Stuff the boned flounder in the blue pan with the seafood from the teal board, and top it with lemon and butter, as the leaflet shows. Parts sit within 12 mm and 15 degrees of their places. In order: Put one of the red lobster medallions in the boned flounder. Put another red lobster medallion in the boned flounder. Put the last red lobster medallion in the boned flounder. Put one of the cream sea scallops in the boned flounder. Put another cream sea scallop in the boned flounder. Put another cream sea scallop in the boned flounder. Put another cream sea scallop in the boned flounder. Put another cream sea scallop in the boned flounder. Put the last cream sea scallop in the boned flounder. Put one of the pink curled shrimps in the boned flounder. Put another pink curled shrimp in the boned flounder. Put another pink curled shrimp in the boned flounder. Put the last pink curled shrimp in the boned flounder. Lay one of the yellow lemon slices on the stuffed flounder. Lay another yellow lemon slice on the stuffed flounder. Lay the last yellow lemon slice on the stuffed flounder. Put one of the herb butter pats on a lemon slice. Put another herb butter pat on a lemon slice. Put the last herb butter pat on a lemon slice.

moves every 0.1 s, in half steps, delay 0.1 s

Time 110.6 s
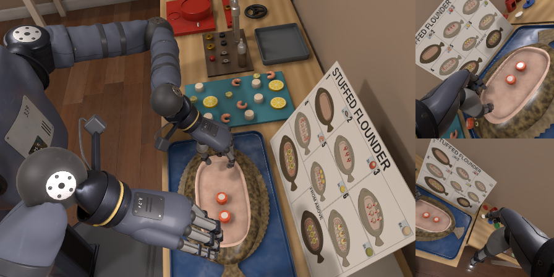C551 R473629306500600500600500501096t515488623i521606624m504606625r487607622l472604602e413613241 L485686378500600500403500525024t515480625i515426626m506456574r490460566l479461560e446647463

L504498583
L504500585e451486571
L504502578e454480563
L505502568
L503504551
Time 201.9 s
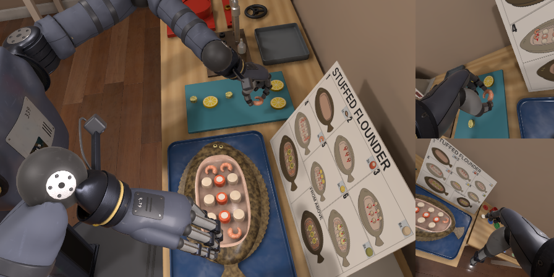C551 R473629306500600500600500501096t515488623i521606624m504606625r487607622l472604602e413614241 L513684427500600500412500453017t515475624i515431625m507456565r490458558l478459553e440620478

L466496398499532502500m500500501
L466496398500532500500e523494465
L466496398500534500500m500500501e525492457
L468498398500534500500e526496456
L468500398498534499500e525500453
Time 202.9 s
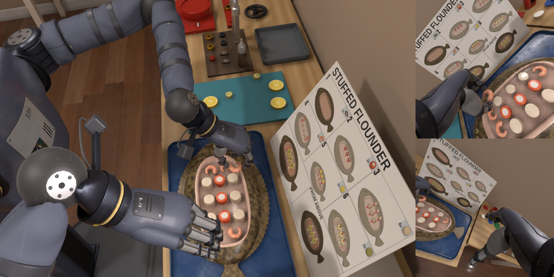C551 R473629306500600500600500501096t515488623i521606624m504606625r487607622l472604602e413615242 L495683370500600500401500514017t515475624i515431625m506456567r490458559l479459553e453619454

L467506400500534500500
L465508400500534500500e514506431
L468510405499534502500e511508436
L473512417498532499500t499495499i501506499e507510443
L479516437498528499500t499493499i501507499m500500499r500500499
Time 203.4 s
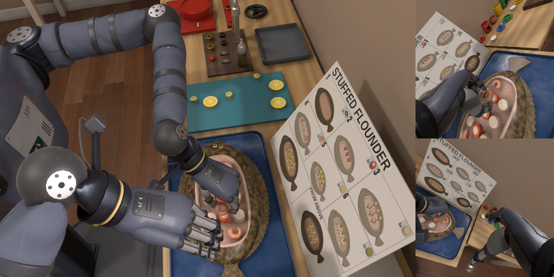C551 R473628306500600500600500501096t515488623i521606624m504606625r487607622l472604602e413614241 L486685343499600501411499545017t515475624i515431625m506456567r490458559l479459553e457621436

L487514461500520500500t500492499i502508499m500500498r500500498l500500499
L494510479498510499500t501491498i502509498m500499498r500499498l500499498
L496506493498504499500t501495499i501506499
Lt501496499i500504499l500500501
L500500500m500501501r500501501
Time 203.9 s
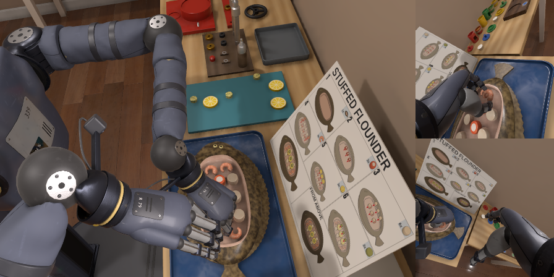C551 R473628306500600500600500501096t515488623i521606624m504606625r487607622l472604602e413614241 L483688335500600500418500557017t515475624i516431625m506455564r490457557l478458552e458624429

Lm500501502r500501502
L500508500
L500522500
L500532500500498500500
L500532500
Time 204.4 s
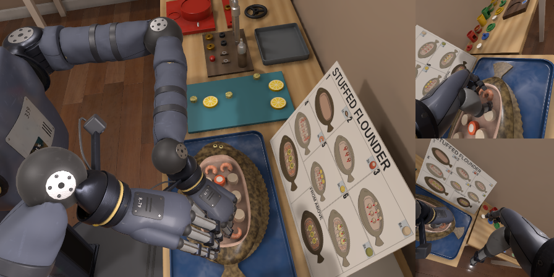C551 R473628306500600500600500501096t515488623i521606624m504606625r487607622l472604602e413614241 L484690335500600500418500557017t515475624i515431625m506456566r490458559l478459553e458625429

L500526500
L500518500
L500510500
hold
hold
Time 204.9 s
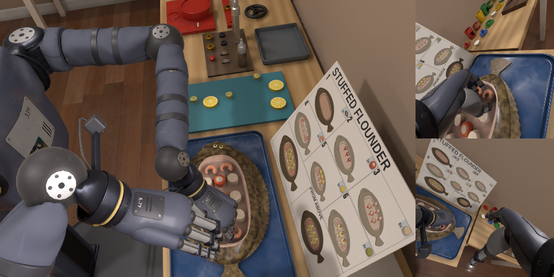C551 R473629306500600500600500501096t515488623i521606624m504606625r487607622l472604602e413614241 L484697335500600500417500556017t515475624i515431625m506456566r490458559l478459553e458629428

hold
L499500502t500498500i500502500
Lt499500500i500501500
Lt500502500i500499500
L500494500t500503500i500497500
L500478500e501478502
L501462504m500500501r500500501l500500501
L500456529500502500500m500500504r500500502l501502503
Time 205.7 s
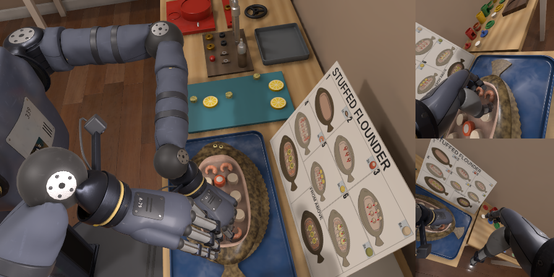C551 R473629306500600500600500501096t515488623i521606624m504606625r487607622l472604602e413614241 L484694335500600500417500556022t515478624i515428626m506456566r490458559l478459553e458628428

L498456556m500500506r500500503l500501504
L496464582500502500500t500501500m500500505r500500503l500501504
L495474599500504500500m500501503e482478601
L496482605499504502500m500500502r500500502e473476603
L496488605499504502500l501500501
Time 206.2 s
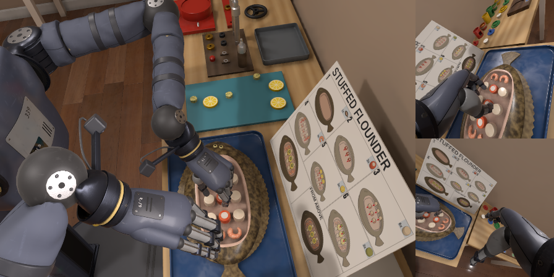C551 R473628306500600500600500501096t515488623i521606624m504606625r487607622l472604602e413614241 L483684355500600500418500558023t515479624i515427626m506457573r490458563l478461558e455621446

L496492605r500500502
L495492607502504501500m500500501r500501501
L495496607e444490596
L495498607500504500500r500501501e438494588
L496500605e430498587
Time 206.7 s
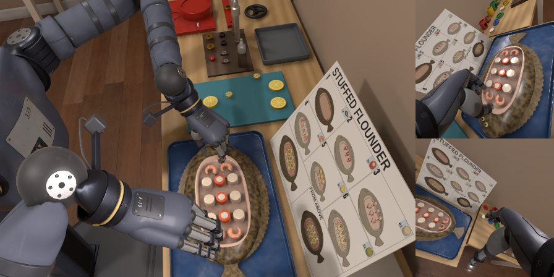C551 R473628306500600500600500501096t515488623i521606624m504606625r487607622l472604602e413614241 L481682384500600500420500560023t515479624i515427626m506457574r490459565l479461559e443618474

L496502605499502502500
L497502606501504502500
L497502606502504501500
L495504607500504500500
L493506607
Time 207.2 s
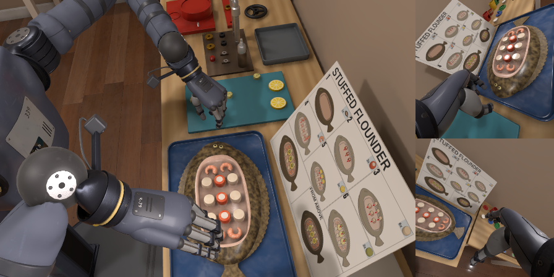C551 R473629306500600500600500501096t515488623i521606624m504606625r487607622l472604602e413614241 L480683413500600500422500563023t515479624i515427626m506457574r490460566l479461559e422620495

L496510605500504500500e424508538
L496514603502504501500
L497514593502504501500
L497516579
L498516554500502500500
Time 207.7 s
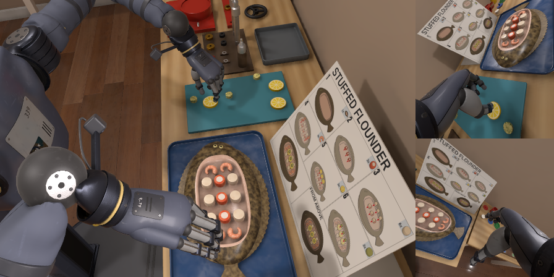C551 R473628306500600500600500501096t515488623i521606624m504606625r487607622l472604602e413614241 L478686441500600500424500566023t515479624i515427626m506457574r490460566l479461559e401623505

L499516531500502500500
L500512515
hold
hold
hold
L501520498t501508500i500492500
